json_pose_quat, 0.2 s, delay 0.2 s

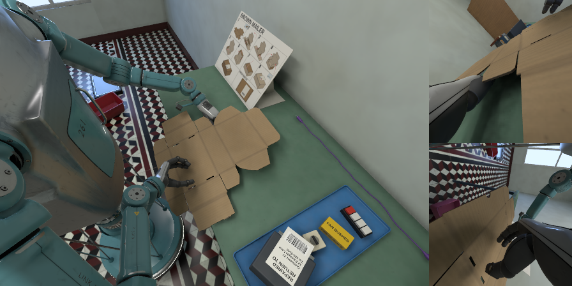R 332 -79 835, 84 -6 -54, 7 100 -1, 50, tips 15 14 125, 21 79 125, 4 79 125. L 529 132 764, 17 -25 -95, -45 84 -30, 28, tips 55 -104 74, 26 -140 101, 4 -153 102. Base. Camera 293 -442 1467, 22 56 -79, 92 -39 -2
{"right": {"position": [0.332, -0.079, 0.835], "rotation": [0.478, 0.026, 0.877, -0.022], "gripper": 0.050, "thumb": [0.015, 0.014, 0.125], "index": [0.021, 0.079, 0.125], "middle": [0.004, 0.079, 0.125]}, "left": {"position": [0.529, 0.132, 0.764], "rotation": [0.050, -0.242, 0.958, -0.145], "gripper": 0.028, "thumb": [0.055, -0.104, 0.074], "index": [0.026, -0.140, 0.101], "middle": [0.004, -0.153, 0.102]}, "base": [0.000, 0.000, 0.000]}

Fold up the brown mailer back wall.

{"right": {"position": [0.356, -0.080, 0.819], "rotation": [0.497, 0.030, 0.867, -0.037]}, "left": {"position": [0.529, 0.133, 0.764], "index": [0.027, -0.143, 0.098], "middle": [0.004, -0.153, 0.101]}}
